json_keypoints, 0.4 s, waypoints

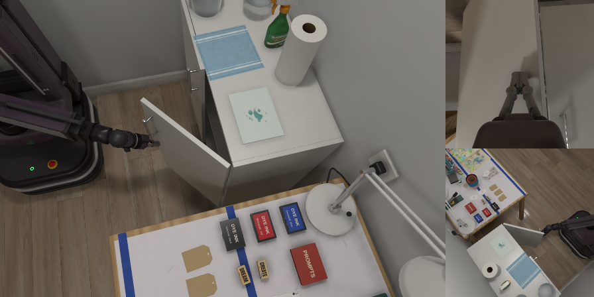R 301 591 462, -1 71 -71, -100 0 0, 0. Camera 851 691 1696, -35 14 -93, 25 97 5
{"arm": {"points": [301.3, 506.2, 546.7, 310.7, 590.9, 461.6, 290.7, 590.8, 461.7]}}

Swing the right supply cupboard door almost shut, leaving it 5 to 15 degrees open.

{"arm": {"points": [248.4, 574.2, 546.5, 267.8, 657.1, 461.3, 248.0, 659.4, 461.4]}}
